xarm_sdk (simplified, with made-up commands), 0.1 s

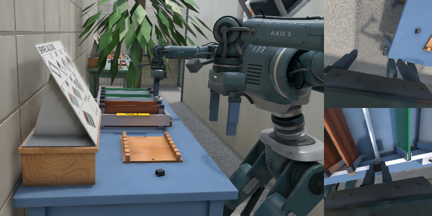R 366 -507 130, 0 0 -100, 0 -100 0, 18. L 338 362 224, 0 1 -100, 0 -100 -1, 110. Base. Camera 599 1048 417, -17 -96 -22, -99 16 5
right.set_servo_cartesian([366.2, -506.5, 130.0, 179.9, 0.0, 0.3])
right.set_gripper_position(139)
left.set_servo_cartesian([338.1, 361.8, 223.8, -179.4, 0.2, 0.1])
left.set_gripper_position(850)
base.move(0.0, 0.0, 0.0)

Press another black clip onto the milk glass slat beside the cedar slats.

right.set_servo_cartesian([366.3, -506.5, 128.9, 179.9, 0.0, 0.3])
right.set_gripper_position(0)
